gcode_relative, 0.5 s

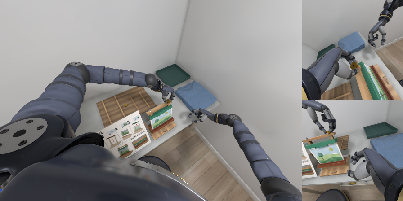R 499 -124 944, -44 62 -64, 82 58 0, 25, tips 16 27 124, 23 68 126, 7 67 125, -10 40 66, -22 39 60. L 515 67 1040, -12 -18 -98, -81 58 0, 19, tips 16 -30 124, 24 -63 125, 7 -65 125, -10 -43 56, -22 -42 51. Base. Head 22 55. Camera 117 27 1587, 53 22 -82, 38 -93 0

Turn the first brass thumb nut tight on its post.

T1 G91 G1 X0.0 Y0.0 Z0.0 A0.0 B0.0 C0.0 S25.3
T2 G91 G1 X-0.8 Y0.0 Z-0.1 A1.1 B1.4 C7.1 S26.4
T2 M100 (thumb) -0.1 22.8 6.6
T2 M100 (index) 1.2 -12.3 3.3
T2 M100 (middle) 0.5 -14.4 4.6
